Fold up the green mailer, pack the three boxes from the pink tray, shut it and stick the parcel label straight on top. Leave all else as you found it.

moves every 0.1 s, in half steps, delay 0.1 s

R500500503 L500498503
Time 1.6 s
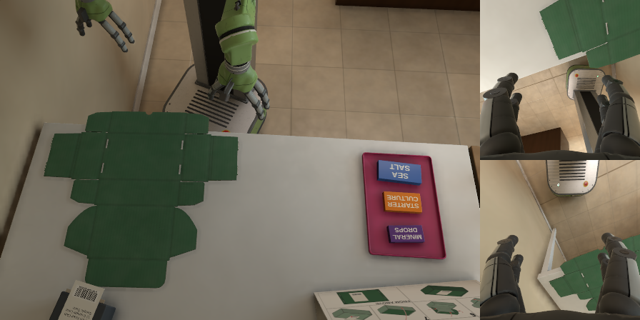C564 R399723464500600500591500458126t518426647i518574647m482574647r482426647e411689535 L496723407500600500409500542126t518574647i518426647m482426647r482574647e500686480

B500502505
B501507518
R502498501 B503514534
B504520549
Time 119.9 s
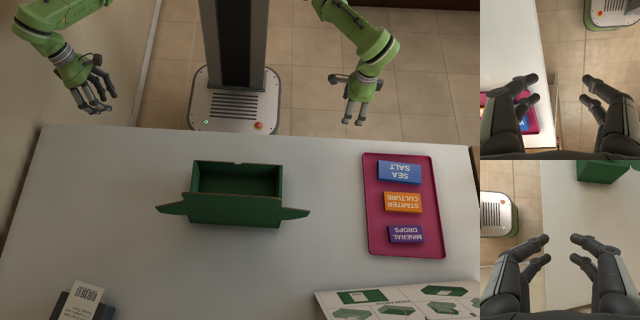C564 R407723406539589477491478403032t519476647i518524647m482524647r482476647e419682486 L577742412501600499516501599068t518542647i518458646m482458646r482542646e550691481

B542535503
B546539503
B547539503
L499496507 B546537503
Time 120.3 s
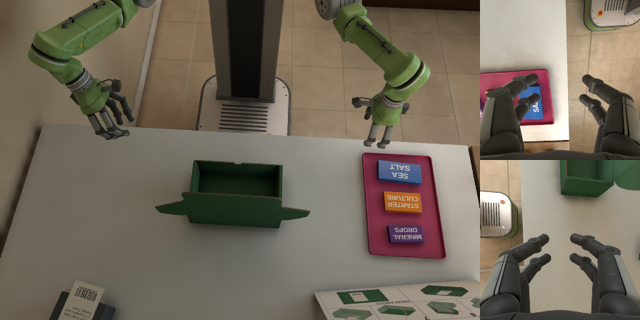C564 R422724385539589478492479402032t519476647i518524647m482524647r482476647e432682467 L593743392500600500515500599068t518542647i518458646m482458646r482542646e563691463

B540533503
B533528502
B524520501
B514512501
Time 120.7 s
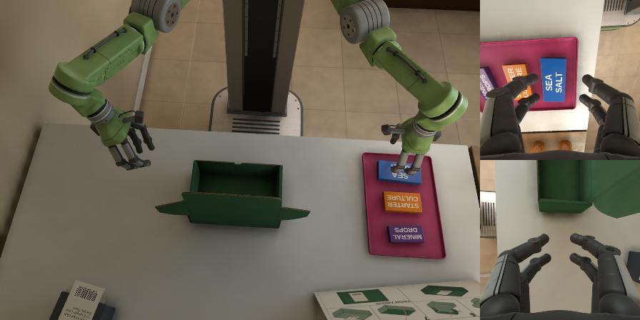C564 R436724365539590478493479402032t519476647i518524647m482524647r482476647e446682448 L607743374500600500515500599068t518542647i518458646m482458646r482542646e577691446

hold
hold
hold
hold
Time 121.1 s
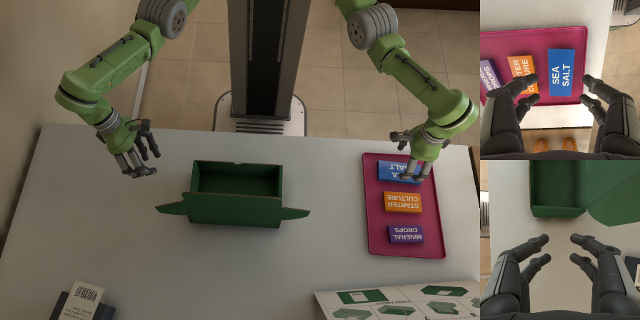C564 R439724362539589478493479402032t519476647i518524647m482524647r482476647e449682444 L610743371500600500514500599068t518542647i518458646m482458646r482542646e580691442

hold
hold
hold
hold
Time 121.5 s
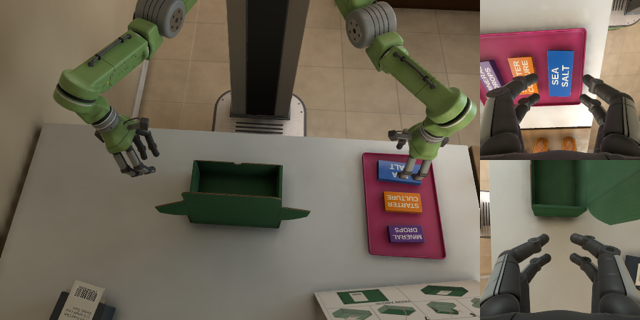C564 R439724362539589478493479402032t519476647i518524647m482524647r482476647e449682444 L609743371500600500514500599068t518542647i518458646m482458646r482542646e580691442

hold
hold
L505532504
L509566505500498500500
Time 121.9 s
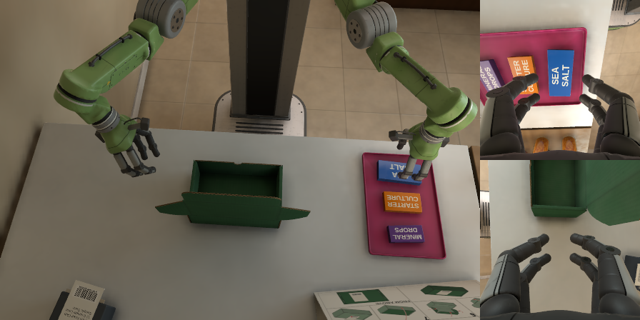C564 R439724362539589478493479402032t519476647i518524647m482524647r482476647e449682444 L610743371500600500514500599068t518542647i518458646m482458646r482542646e580691442

L509580505
L506574502
L502554504
L499528504
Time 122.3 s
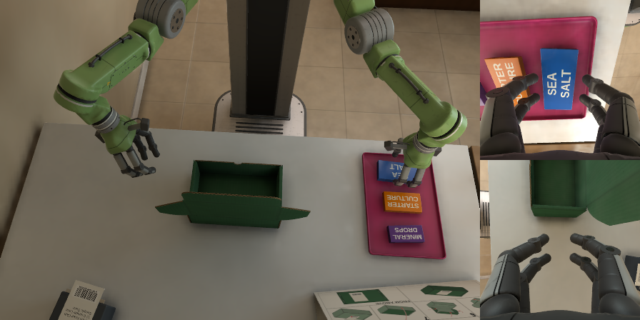C564 R439724362539589478493479402032t519476647i518524647m482524647r482476647e449682444 L611758372500600500513500599068t518542647i518458646m482458646r482542646e580697442

L499510504
hold
hold
hold
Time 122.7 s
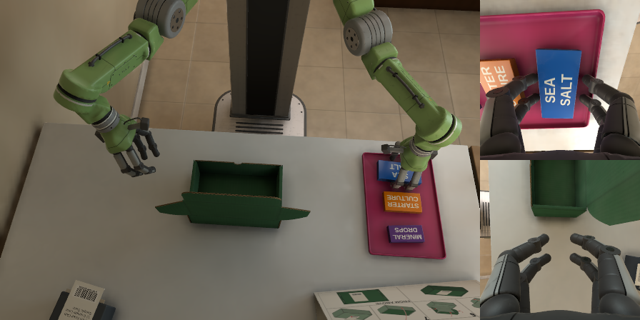C564 R439724362539589478493479402032t519476647i518524647m482524647r482476647e449682444 L611762372500600500514500599068t518542647i518458646m482458646r482542646e580699443

Lt500497500i500503500m500503500r500497500
Lt500495500i500505500m500505500r500495500
Lt500495500
Lt500495500i500505500m500505500r500495500
Lt500495500i500505500m500505500r500495500
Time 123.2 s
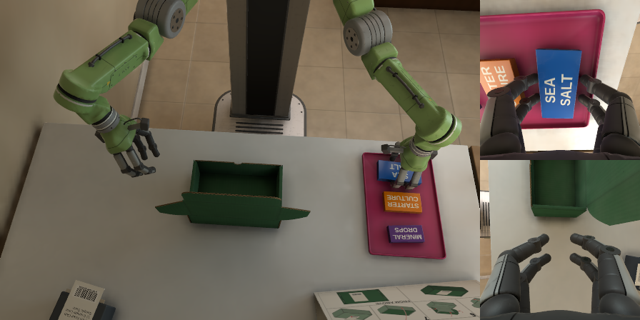C564 R439724362539589478493479402032t519476647i518524647m482524647r482476647e449682444 L611762372500600500514500599061t518538647i518461646m482461646r482539646e580699443

Lt500495500i500505500m500505500r500495500
Lt500499500i500505500m500501500r500495500
Li500499500r500495500
Lt500495499i500506499m500507499r500494499
Lt500485497i500520496m500520496r500482496
Lt500477494i500533491m500533491r500470491
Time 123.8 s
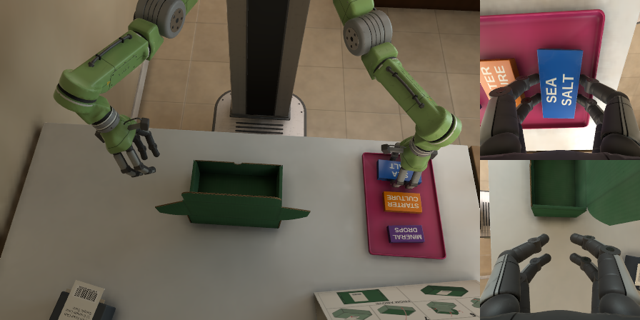C564 R439724362539589478493479402032t519476647i518524647m482524647r482476647e449682444 L611762372500600500514500599054t518534647i518464646m482464646r482534646e580699443

Lt500476492i500535489m500535489r500467489
hold
hold
Lr500468490
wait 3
L497494500
L488456495
L472416489500498500500
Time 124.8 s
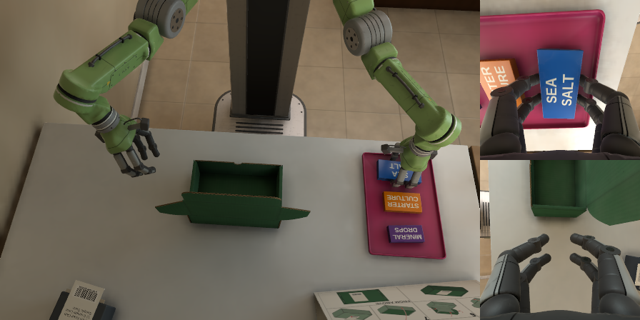C564 R439724362539589478493479402032t519476647i518524647m482524647r482476647e449682444 L611762372500600500514500599052t518533646i518465646m482465646r482533646e580699443

L438420480
L408446472
L392464469502498501500
L389468466
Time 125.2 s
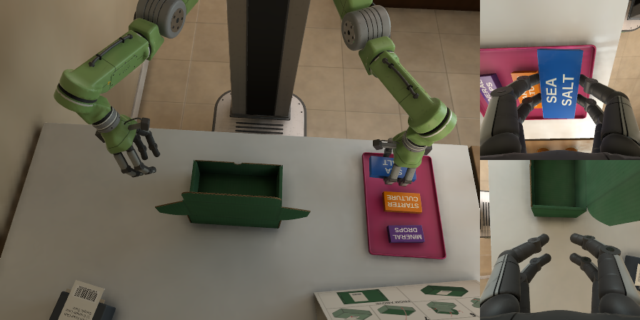C564 R439724362539589478493479402032t519476647i518524647m482524647r482476647e449682444 L599748368501600500513500599052t518533646i518465646m482465646r482533646e576693442

L389470466
L389470469499498502500
L390472470e467482471
L389474472499498502500e465484467
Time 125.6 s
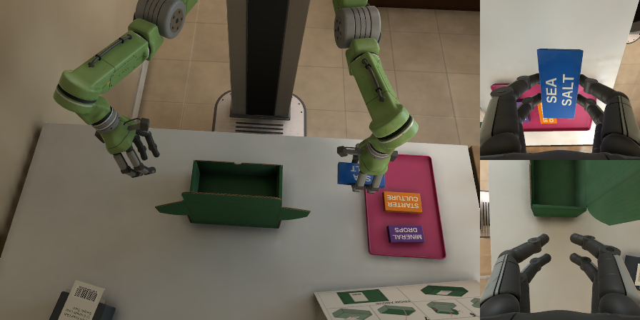C564 R439724362539589478493479402032t519476647i518524647m482524647r482476647e449682444 L574742361501600500511500599052t518533646i518465646m482465646r482533646e569688437

L385478476e461482468
L384484483500498503500e457482473
L383494490
L384496496499498502500
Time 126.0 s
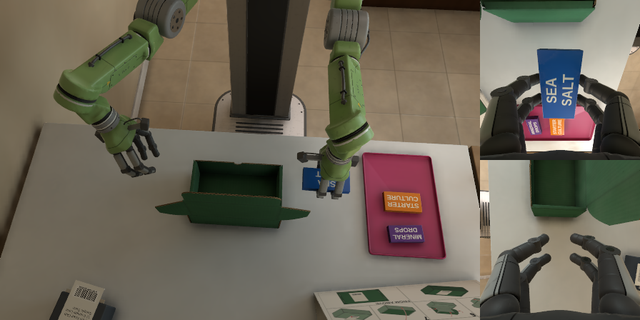C564 R439724362539589478493479402032t519476647i518524647m482524647r482476647e449682444 L550738355501600500510500600052t518533646i518465646m482465646r482533646e560684431

L382496498
L382498498499498502500
L384498496
L385498497
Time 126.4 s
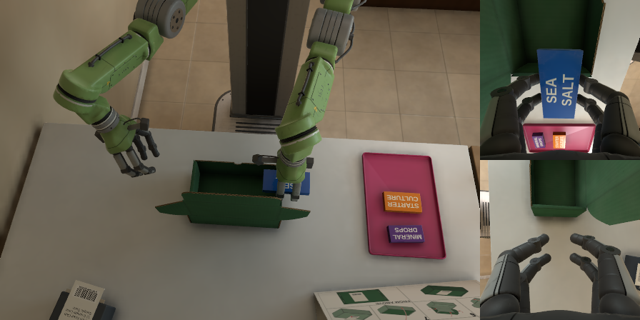C564 R439724362539589478493479402032t519476647i518524647m482524647r482476647e449682444 L524737354501600500508500600052t518533646i518465646m482465646r482533646e549680427

L385498497499498502500
L394498497
L426496499
L462496501
